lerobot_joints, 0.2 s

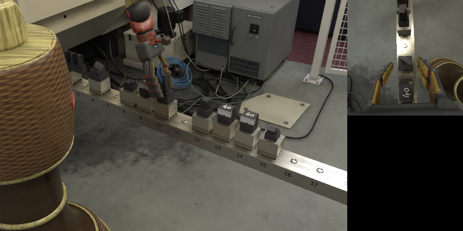R joints -34 31 46 92 -77 20 -28, 488 200 710, 26 -22 -94, -67 -74 -1, 73. Torso joints 243. Base. Camera 344 -998 1378, 13 83 -55, 99 -15 0
{"j1.pos": -34.1, "j2.pos": 31.4, "j3.pos": 46.3, "j4.pos": 91.8, "j5.pos": -77.4, "j6.pos": 19.8, "j7.pos": -28.2, "grip.pos": 55, "t1.pos": 243.0, "forward.pos": 0.0, "left.pos": 0.0, "turn_left.pos": 0.0}

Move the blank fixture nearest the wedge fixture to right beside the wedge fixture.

{"j1.pos": -36.6, "j2.pos": 29.6, "j3.pos": 41.6, "j4.pos": 97.4, "j5.pos": -70.8, "j6.pos": 20.0, "j7.pos": -32.4, "grip.pos": 66, "t1.pos": 243.0, "forward.pos": -0.1, "left.pos": -0.1, "turn_left.pos": 0.0}
